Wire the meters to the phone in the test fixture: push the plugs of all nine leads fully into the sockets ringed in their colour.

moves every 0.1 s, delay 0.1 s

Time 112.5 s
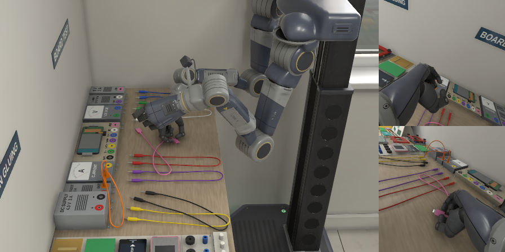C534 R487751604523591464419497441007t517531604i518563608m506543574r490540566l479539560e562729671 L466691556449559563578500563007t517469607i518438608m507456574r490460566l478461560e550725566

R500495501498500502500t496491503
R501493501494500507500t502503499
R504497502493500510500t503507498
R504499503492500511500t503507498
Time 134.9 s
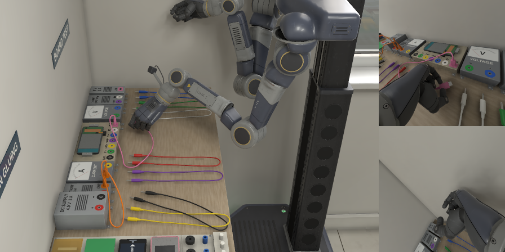C534 R483669687412542479477500597014t517527606i517568608m506543574r490540566l479539560e555721652 L455747624470591529568499574004t518467606i518440608m507455566r490458559l479459553e547726582

L525488519502520502500t500493497i501508496m500500498r500499498l500499499
L530486524503524502500
L533486527502525501500m500500498l500499499
L535487530502524501500
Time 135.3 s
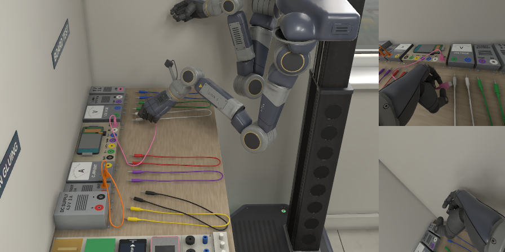C534 R484669687412542479477500597014t517527606i517568608m506543574r490540566l479539560e555721652 L468741635481589541589498545004t518467606i518440608m507455564r490457557l478458552e557729579

L535491532502521501500
L535495534501518500500
L534498536500515500500
L534499536500514500500
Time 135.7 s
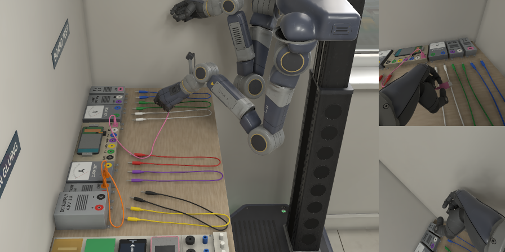C534 R483669687412542479477500597014t517527606i517568608m506543574r490540566l479539560e555721652 L482738648491588546598498521004t518467606i518440608m507455563r490457557l478458552e561729579

L534500536501513500500
L534499536501513500500
L535499536500513500500
L534499535500513500500
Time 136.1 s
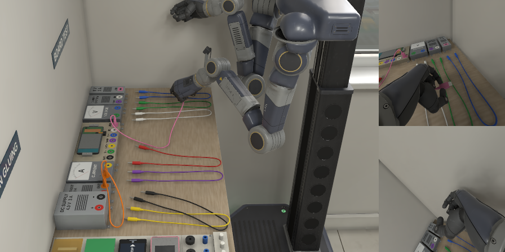C534 R483669687412542479477500597014t517527606i517568608m506543574r490540566l479539560e555721652 L497738663501588547600499501004t518467606i518440608m507455563r490457557l478458552e562729580

L534500536500514500500
L531499535499514500500t501492497i502509496r500499499l500500499
L516496530494516501500t501493497i502508496
L497493524488518503500t501491496i502510495
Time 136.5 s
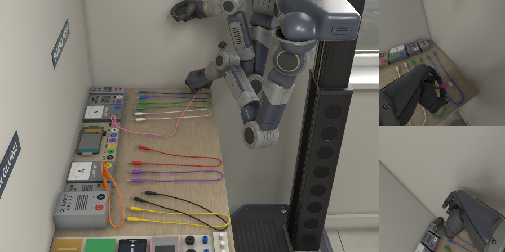C534 R483669687412542479477500597014t517527606i517568608m506543574r490540566l479539560e555721652 L511738679510589544598499480004t518467606i518440608m507455563r490457556l478458551e557729583

L478490515484518506500t501489495i502511494
L467489507482517508500t501491496i501510495
L463489503482517509500t501492496i501509495e458474516
L463489502483516510500t501491496
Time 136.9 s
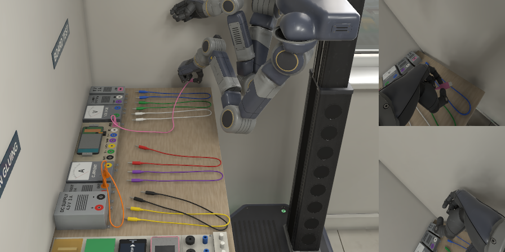C534 R483669687412542479477500597014t517527606i517568608m506543574r490540566l479539560e555721652 L501735684510598518589499455004t518467606i518440608m507455563r490457556l478458551e539721593

L463489501483516512500t501489495i502511494
L464490501484516513500t501487494i503513493
L464490502485516514500t501486493i503514492
L464490502486516515500t501484492i502516490
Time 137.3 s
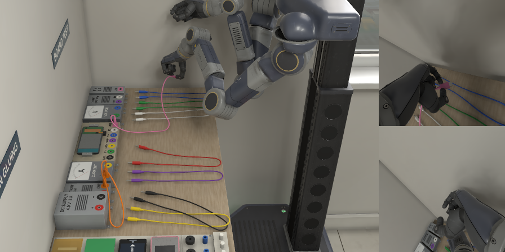C534 R483669687412542479477500597014t517527606i517568608m506543574r490540566l479539560e555721652 L483731684493599492576500435004t518467606i521441608m507455563r490457556l478458551e525709599

L465491501487516516500t501484491i499516489
L465491500488516516500
L465491500489517517500t503483491
L465491500490517518500
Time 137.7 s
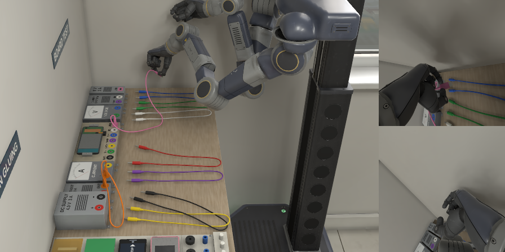C534 R483669687412542479477500597014t517527606i517568608m506543574r490540566l479539560e555721652 L466726684467592478557501418004t517467607i520441608m507455563r490457556l478458551e518701601

L465492499491516519500
L465492499492516519500e490492489
L466494498493516520500e491494486
L466497498495516520500
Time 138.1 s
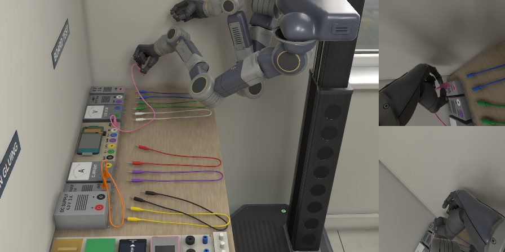C534 R483669687412542479477500597014t517527606i517568608m506543574r490540566l479539560e555721651 L447722684434572479532502405004t518467607i520441608m507455563r490457556l478458551e513696597

L468506498496516520500
L471514497497516520500
L478517497498514517500
L485516497500510513500
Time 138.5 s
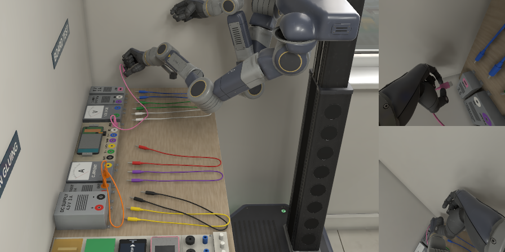C534 R483669687412542479477500597014t517527606i517568608m506543574r490540566l479539560e555721651 L434725684415551492511503401004t518467607i520441608m507455563r490457556l478458551e513698592

L492511499500506508500t502485492i502514491
L498505500500504504500t501490495i500510494m500499499r500500499
L501501500t501492496i502507496
Lt500492496
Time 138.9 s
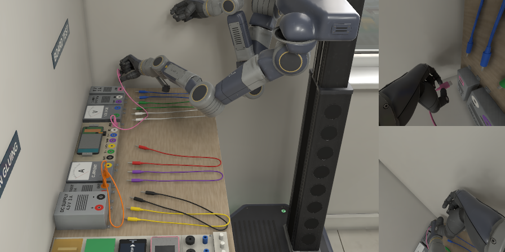C534 R483669687412542479477500597014t517527606i517568608m506543574r490540566l479539560e555721651 L431729684409542500502503400004t519467607i518441608m507455562r490457556l478458551e514700590

hold
Lm500500501
hold
hold
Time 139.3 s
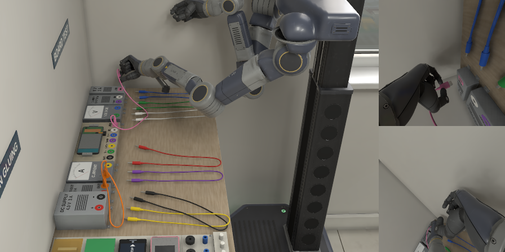C534 R483669687412542479477500597014t517527606i517568608m506543574r490540566l479539560e555721651 L431729684409542500502504400005t519467607i519441608m507454562r490457555l478458551e514700590

hold
L501498499
hold
hold
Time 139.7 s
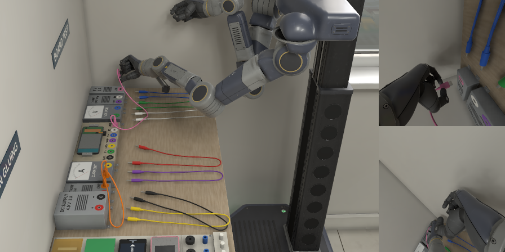C534 R483669687412542479477500597014t517527606i517568608m506543574r490540566l479539560e555721651 L431729684409542500502504400005t519467607i519441608m507454563r490457555l478458551e514700590

hold
hold
hold
L501506500498501500500
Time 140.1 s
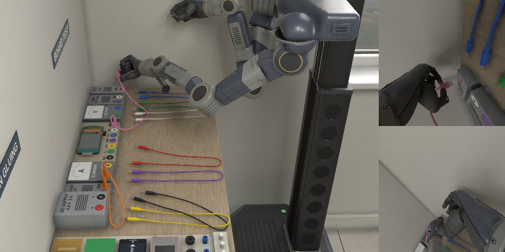C534 R483669687412542479477500597014t517527606i517568608m506543574r490540566l479539560e555721651 L431729684409542500502504400005t519467607i519441608m507454563r490457555l478458551e514700590

L501513500495502501500
L501512500495502501500
L501508500497501500500
L501506499
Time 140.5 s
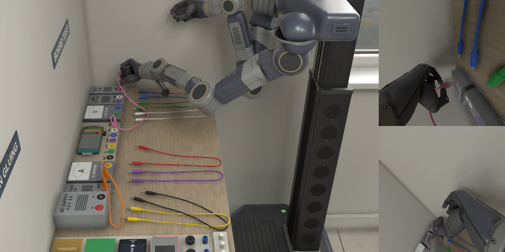C534 R483669687412542479477500597014t517527606i517568608m506543574r490540566l479539560e555721651 L431734684409542499500497400005t519467607i519441608m507454563r490457555l478458551e514700591

L501505500
L500503501500498500500
L500501502500496500500
L501500500500499500500
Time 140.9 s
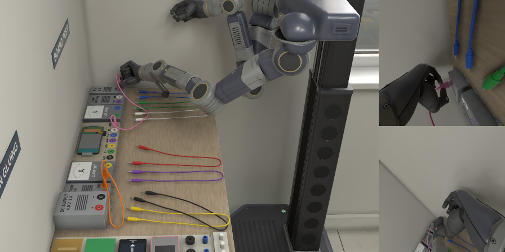C534 R483669687412542479477500597014t517527606i517568608m506543574r490540566l479539560e555721651 L430736684409542497501497400005t519467607i519441608m507454563r490457555l478458551e515700593

L501500497500503501500
L501499496500506501500
L503499496500507500500
hold
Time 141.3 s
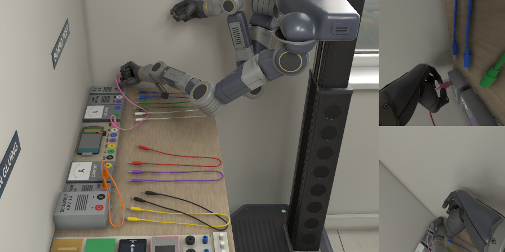C534 R483669687412542479477500597014t517527606i517568608m506543574r490540566l479539560e555721651 L431736684409541502496497400005t519467607i519441608m507454563r490457555l478458551e514700591

L502500500500500500500
L502500504500494500500
L501500504500490500500
L500500501t500492496i501509494
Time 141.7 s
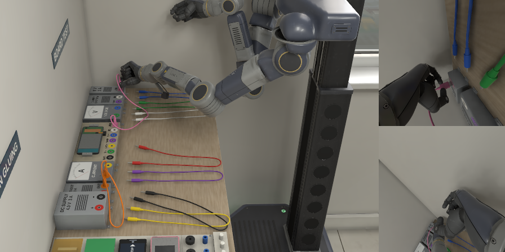C534 R483669687412542479477500597014t517527606i517568608m506543574r490540566l479539560e555721651 L431736684409541497502497400005t519467607i519441608m507454563r490457555l478458551e516701593

L500501497500501500500t500493497i501508495
L500501497500504500500
L501501499500503500500
L501501499500498500500
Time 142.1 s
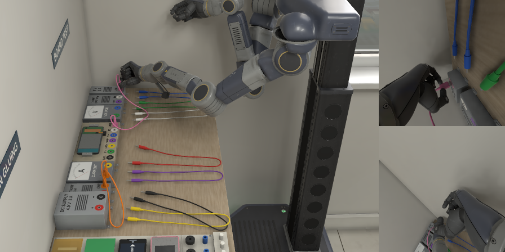C534 R483669687412542479477500597014t517527606i517568608m506543574r490540566l479539560e555721651 L431736684409541499500497400005t519467607i519441608m507454563r490457555l478458551e516701593

L501502499500493500500t500492496i501509495
L501504499t501490495i502510494
L501504498500499500500t501488494i503512493
L501503497500501500500t502486493i503513492
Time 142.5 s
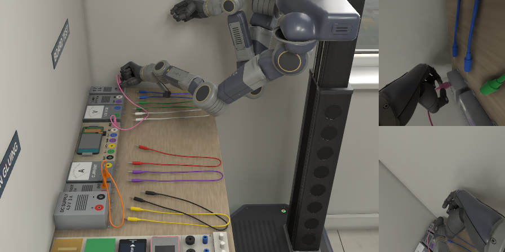C534 R484669687412542479477500597014t517527606i517568608m506543574r490540566l479539560e555721652 L431737684409542494505497400005t518467606i520441608m507454563r490457555l478458551e517703595

Lt502485493i502515491
L499503496t502484492i499517489
R501499499
hold
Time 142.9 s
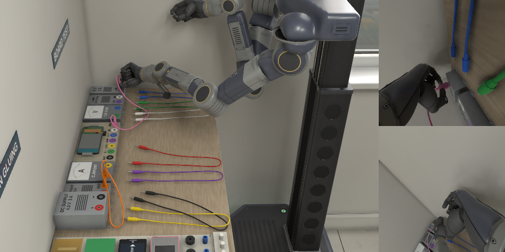C534 R483669687412542479477500597014t517527606i517568608m506543574r490540566l479539560e555721652 L431737684409542495504498400004t517467607i518440608m507454563r490457555l478458551e517703594

Lt503484491
hold
L500501499t502490495i502510494
L501500500t500498499i500502499
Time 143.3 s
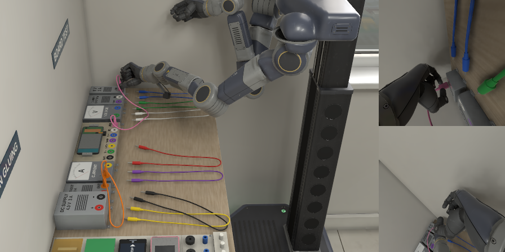C534 R483669687412542479477500597014t517527606i517568608m506543574r490540566l479539560e555721651 L431737684409542495504497400004t518467607i519440608m507454563r490457555l478458551e517703594

L501500501t500501500i500499500
Lt500503501i499497500
L499498500t500504501i499496500
L497497500t500504501i499496500
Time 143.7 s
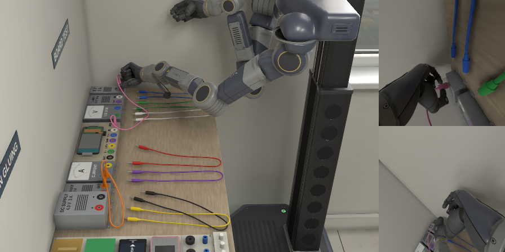C534 R483669687412542479477500597014t517527606i517568608m506543574r490540566l479539560e555721651 L431738684409542495505497400008t518469607i519438608m507454563r490457555l478458551e517703595

L497496500t500502499m500501502r500501502l500501501
Lm500502506r500501504l500501503
Lm500502507r500502507l501502506
Lm500501507r500501504l501501504
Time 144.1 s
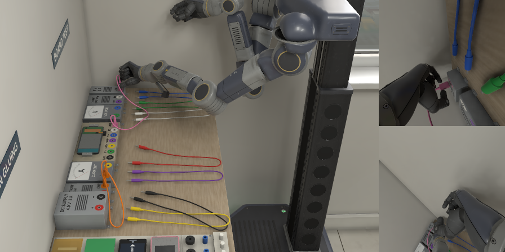C534 R483669687412542479477500597014t517527606i517568608m506543574r490540566l479539560e555721651 L429737684409542495504497400011t518472607i518435608m507456567r490458558l478459553e517702595

Lm500500505r500500503
Lr500500502l500500502
Lm500500502
L501499499500501500500r500500502
L501499498500505500500r500500502l501500502
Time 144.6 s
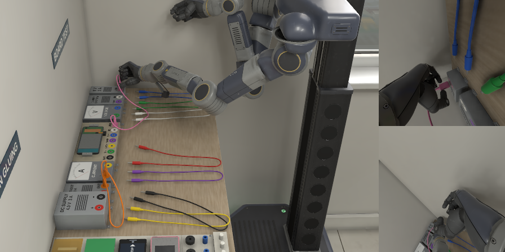C534 R483669687412542479477500597014t517527606i517568608m506543574r490540566l479539560e555721651 L430737684409542495504497400011t518472606i518435608m507457574r490459563l478460557e516702595

L501499498500506500500
Lr500501501
Lr500501501
hold
